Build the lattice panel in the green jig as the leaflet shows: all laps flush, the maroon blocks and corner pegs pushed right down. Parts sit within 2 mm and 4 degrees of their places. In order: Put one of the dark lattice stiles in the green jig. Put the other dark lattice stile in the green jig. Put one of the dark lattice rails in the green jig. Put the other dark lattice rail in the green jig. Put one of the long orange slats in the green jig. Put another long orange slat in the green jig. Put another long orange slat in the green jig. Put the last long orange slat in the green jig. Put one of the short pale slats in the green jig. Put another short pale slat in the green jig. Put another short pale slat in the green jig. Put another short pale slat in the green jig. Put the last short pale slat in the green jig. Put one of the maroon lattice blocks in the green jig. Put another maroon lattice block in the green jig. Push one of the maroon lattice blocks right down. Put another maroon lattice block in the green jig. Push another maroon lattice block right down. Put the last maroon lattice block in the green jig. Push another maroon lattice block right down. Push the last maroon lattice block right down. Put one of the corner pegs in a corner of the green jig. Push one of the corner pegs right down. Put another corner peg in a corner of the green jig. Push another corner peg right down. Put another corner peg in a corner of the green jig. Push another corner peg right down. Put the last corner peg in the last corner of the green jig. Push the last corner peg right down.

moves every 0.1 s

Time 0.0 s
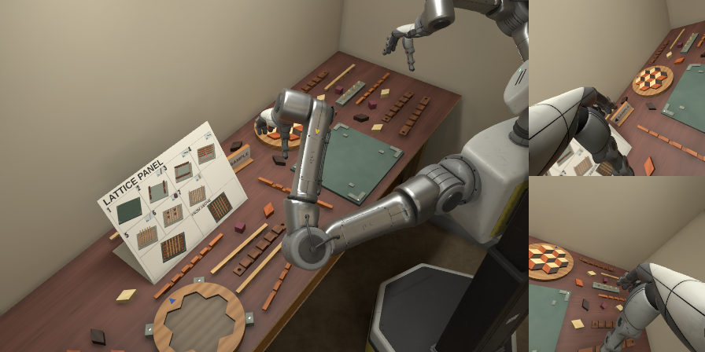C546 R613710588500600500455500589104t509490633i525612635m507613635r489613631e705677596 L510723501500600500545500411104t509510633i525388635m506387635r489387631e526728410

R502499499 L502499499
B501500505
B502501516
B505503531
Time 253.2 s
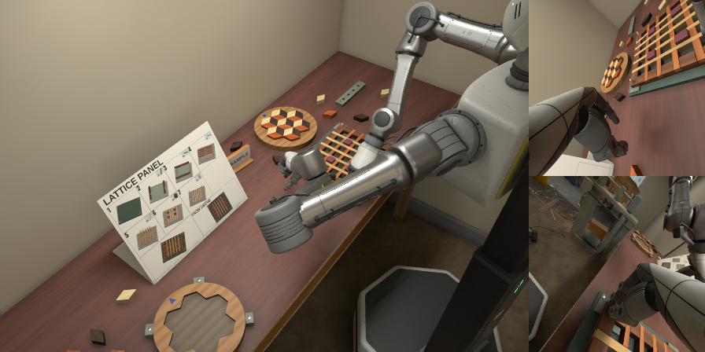C546 R578781509491600501438495421000t517543634i525554635m506561635r489545562e630677589 L518771508466594504503505400021t514475634i517423636m507453580r489457571e513694401

Rt497505498
Rt498504499m500497499
Rt499501500m500499500
Rt500499500i500501500m500501500
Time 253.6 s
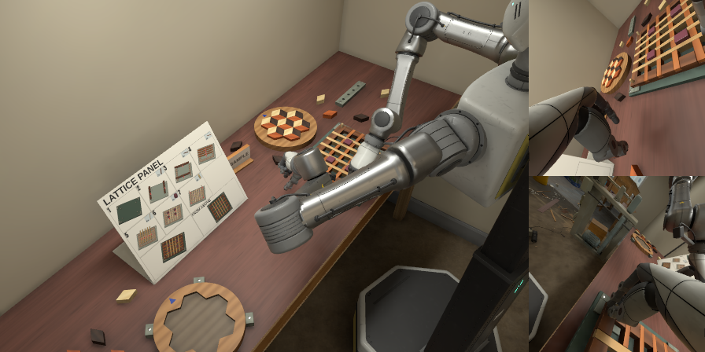C546 R578781509491600501438495421000t517542634i525554635m506561635r489545562e630677589 L518771508466594504503505400021t514475634i517423636m507453580r489457571e513694401

hold
Ri500502500m500501500
Rt500499500i500502500m500501500
R501498500t500497500i500504500m500503500
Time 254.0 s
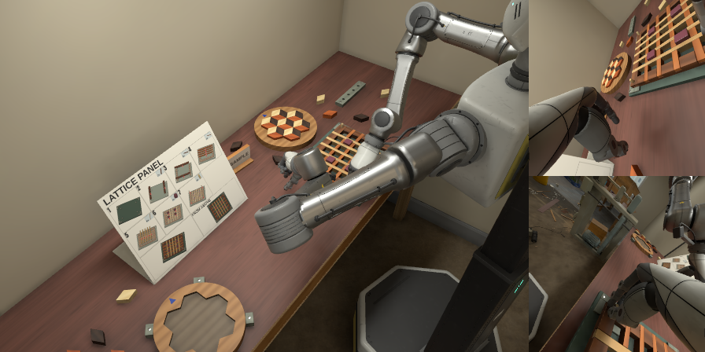C546 R578780509491600501438495421003t517541634i525556635m506563635r489545562e630677589 L518771508466594504503505400021t514475634i517423636m507453580r489457571e513694401

Rt499493500i501511500m500508500r500499503
R501497500t498490500i500514500m500511500r500499506
R502490500t498489500i500515500m501512500r500499506
R500484498t498491500i500511500m501509500r500499506
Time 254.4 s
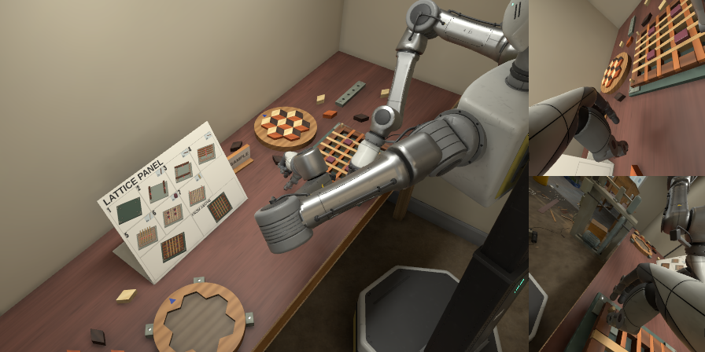C546 R578778509491600501438495421028t515530634i525571635m506575635r489544568e630675589 L518771508466594504503505400021t514475634i517423636m507453580r489457571e513694401

R493488490m501504500
R487496483m500500501
R490504487m500498500r500500501
R497508495m500498500
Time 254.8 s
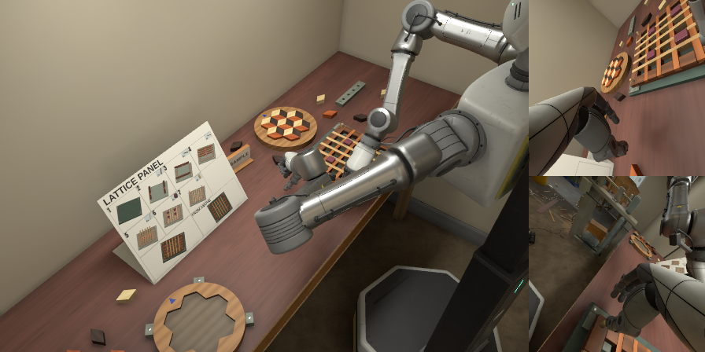C546 R573777504491600501438495421034t515526634i526575635m507577635r489544571e625673584 L518771507466594504503505400021t514475634i517423636m507453580r489457571e513694401

R501506500
R503503502
R505497506500502500500
R507490512500504500500
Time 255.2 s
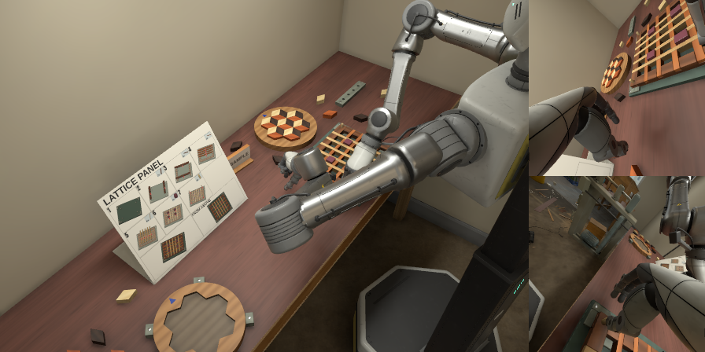C546 R574776506491600502437496423033t515526634i526575635m507576635r489544571e626674585 L518771508466594504503505400021t514475634i517423636m507453580r489457571e513694402

R513484523499508500500
R518483534499511500500
R523485541499513500500e537487526
R524486545499515499500
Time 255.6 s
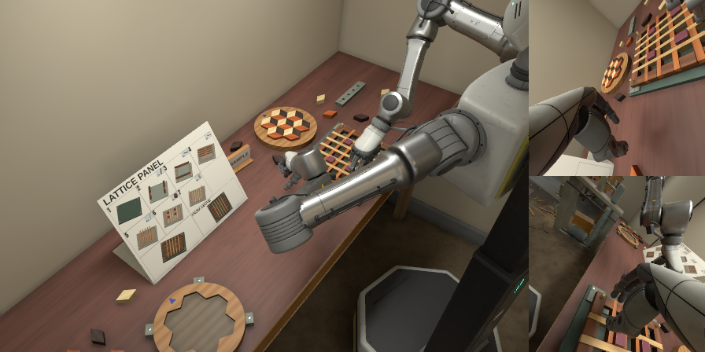C546 R582770522491600501424494435034t515526634i526576635m507576635r489544571e639668595 L518771508465594504503505400021t514475634i517423636m507453580r489457571e513694401

R524487545499516499500
R524488545499516499500
R524488545499515499500
R524488545499515499500
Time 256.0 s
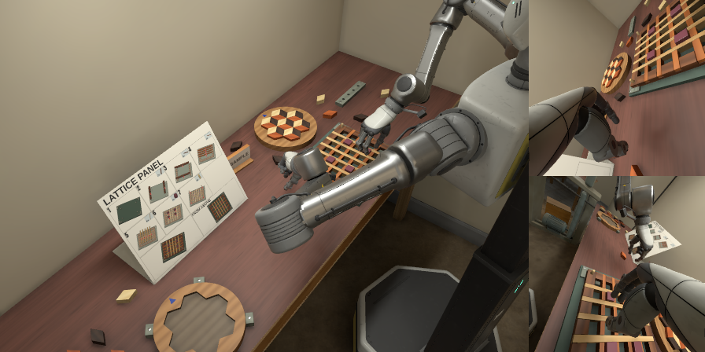C546 R592764542493600501411494455034t515526634i526576635m507576635r489544571e660664605 L518771508466594504503505400021t514475634i517423636m507453580r489457571e513694401

R524487546499515499500e548484511
R524487546499515499500e546482507
R524488545499516499500
R524488545500516499500
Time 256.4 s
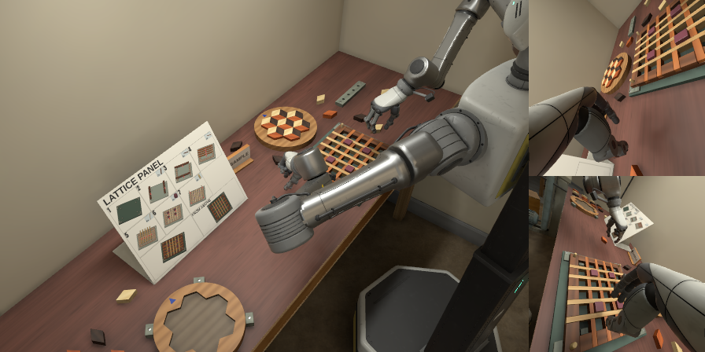C546 R602759562494600501403495478034t515526634i526576635m507576635r489544571e683657609 L518771508466594504503505400021t514475634i517423636m507453580r489457571e513694401

R524488546500515499500
R524487545499515500500
R522488542499514500500
R520490537499513500500
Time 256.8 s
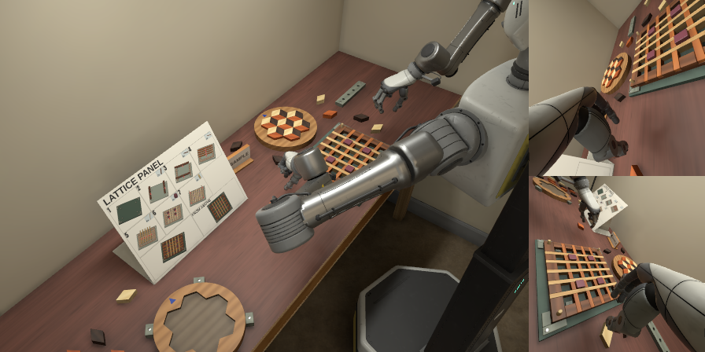C546 R612754581494600500400494500034t515526634i526576635m507576635r489544571e703652608 L518771508466594504503505400021t514475634i517423636m507453580r489457571e513694401

R514493527500510500500e518490495
R509496516500506500500e508492497
R504497507e503495499
Re499499500
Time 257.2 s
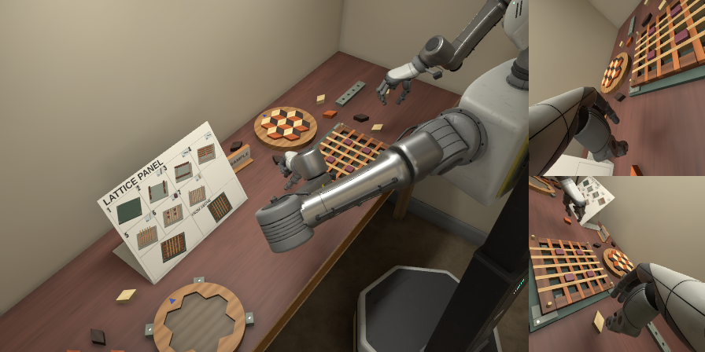C546 R615752588494600500400494507034t515526634i526576635m507576635r489544571e709649606 L518771508466594504503505400021t514475634i517423636m507453580r489457571e513694401

hold
hold
hold
hold
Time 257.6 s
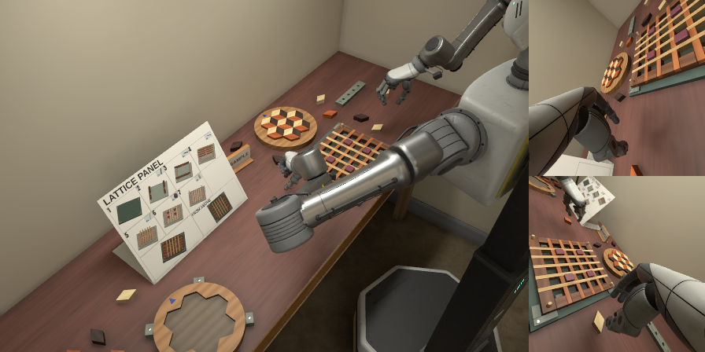C546 R615752588494600500400494507034t515526634i526576635m507576635r489544571e709649606 L518771508466594504503505400021t514475634i517423636m507453580r489457571e513694401

hold
hold
hold
